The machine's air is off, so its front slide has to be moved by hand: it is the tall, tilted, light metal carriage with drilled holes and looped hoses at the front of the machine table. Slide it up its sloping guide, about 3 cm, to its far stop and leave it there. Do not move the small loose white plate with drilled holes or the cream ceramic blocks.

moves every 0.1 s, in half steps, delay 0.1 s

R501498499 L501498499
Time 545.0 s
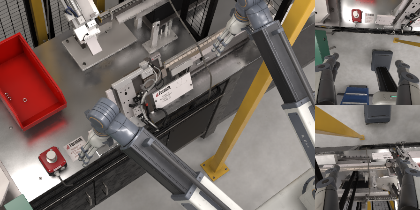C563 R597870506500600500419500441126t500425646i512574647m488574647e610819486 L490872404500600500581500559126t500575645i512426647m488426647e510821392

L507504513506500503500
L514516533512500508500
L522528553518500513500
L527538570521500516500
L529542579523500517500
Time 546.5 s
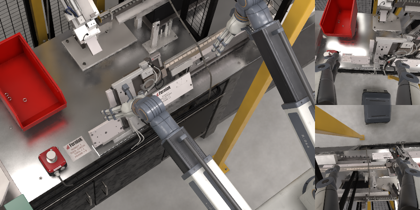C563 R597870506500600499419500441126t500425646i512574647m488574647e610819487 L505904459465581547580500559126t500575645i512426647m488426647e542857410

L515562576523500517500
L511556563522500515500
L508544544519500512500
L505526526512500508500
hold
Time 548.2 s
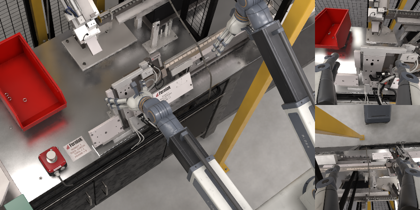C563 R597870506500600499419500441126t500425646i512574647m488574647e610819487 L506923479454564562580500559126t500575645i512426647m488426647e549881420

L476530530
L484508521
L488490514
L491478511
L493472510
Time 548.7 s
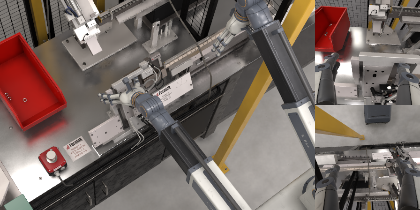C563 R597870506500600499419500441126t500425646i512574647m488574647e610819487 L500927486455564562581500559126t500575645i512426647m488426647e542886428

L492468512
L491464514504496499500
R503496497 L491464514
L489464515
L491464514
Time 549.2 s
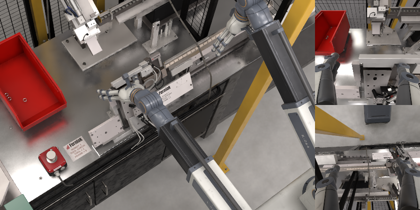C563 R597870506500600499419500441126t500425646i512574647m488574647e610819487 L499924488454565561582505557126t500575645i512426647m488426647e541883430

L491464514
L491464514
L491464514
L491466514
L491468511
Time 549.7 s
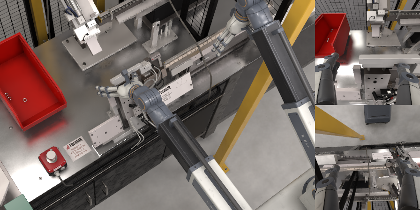C563 R597870506500600499419500441126t500425646i512574647m488574647e610819487 L498921489454565561583505556126t500575645i512426647m488426647e540880431

hold
hold
hold
L501490499
L509496489t500499500
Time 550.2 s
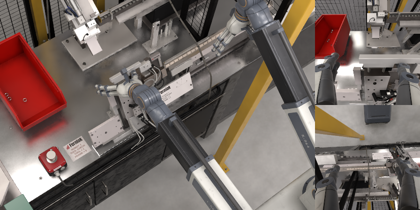C563 R597870506500600499419500441126t500425646i512574647m488574647e610819487 L498920489454565561582505557126t500576645i512426647m488426647e540879432

L518486475
L527472464
L532452457
L532438457
L527432464
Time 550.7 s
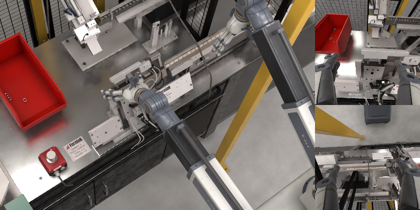C563 R597870506500600499419500441126t500425646i512574647m488574647e610819486 L503913482454564562580501559126t500575645i512426647m488426647e545876425

L520436474
L511460485
hold
L501496499
hold
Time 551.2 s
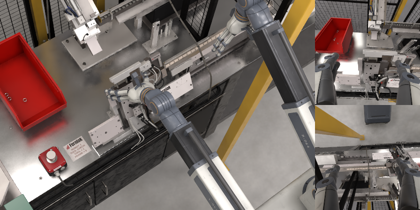C563 R597870506500600499419500441126t500425646i512574647m488574647e610819486 L507903477454564562580500560126t500575645i512426647m488426647e549866419

hold
hold
hold
L501496499
hold
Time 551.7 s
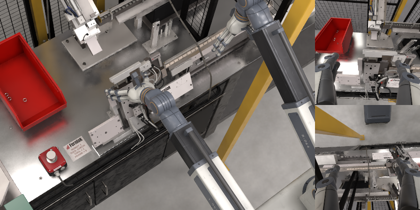C563 R597870506500600499419500441126t500425646i512574647m488574647e610819486 L507903477454564562580500560126t500575645i512426647m488426647e549866419

hold
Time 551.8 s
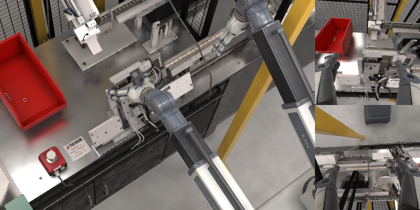C563 R597870506500600499419500441126t500425646i512574647m488574647e610819486 L507903477454564562580500560126t500575645i512426647m488426647e549866419

hold
hold
hold
hold
hold
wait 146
done
